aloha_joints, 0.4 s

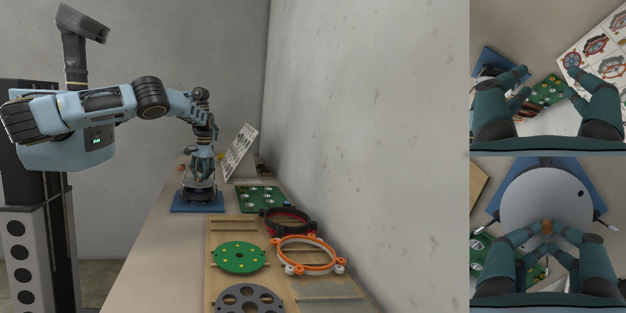R joints 108 -17 -116 62 -59 72 111, 438 142 105, 0 0 -100, -76 65 0, 11, tips 19 -14 130, 19 13 131, -19 5 130, -19 -5 130. L joints 109 89 -93 107 -80 91 67, 435 410 213, 20 -17 -97, 66 75 0, 53, tips 18 35 131, 19 -35 131, -19 -34 131, -19 34 131. Torso joints 702. Base. Camera 535 -846 422, 3 97 -23, 100 -2 5
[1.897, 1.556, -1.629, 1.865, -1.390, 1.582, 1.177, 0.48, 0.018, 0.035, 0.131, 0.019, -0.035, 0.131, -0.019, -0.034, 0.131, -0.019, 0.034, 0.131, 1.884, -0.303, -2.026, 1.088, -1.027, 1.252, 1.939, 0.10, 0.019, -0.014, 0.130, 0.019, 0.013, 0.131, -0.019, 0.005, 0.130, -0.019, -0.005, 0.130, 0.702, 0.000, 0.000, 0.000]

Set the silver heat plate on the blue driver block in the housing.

[1.897, 1.556, -1.629, 1.866, -1.390, 1.582, 1.177, 0.47, 0.018, 0.034, 0.131, 0.019, -0.035, 0.131, -0.019, -0.034, 0.131, -0.019, 0.033, 0.131, 1.878, -0.282, -2.024, 1.110, -1.028, 1.232, 1.938, 0.00, 0.019, 0.003, 0.122, 0.019, -0.015, 0.116, -0.019, -0.020, 0.114, -0.019, 0.020, 0.114, 0.702, 0.000, 0.000, 0.001]
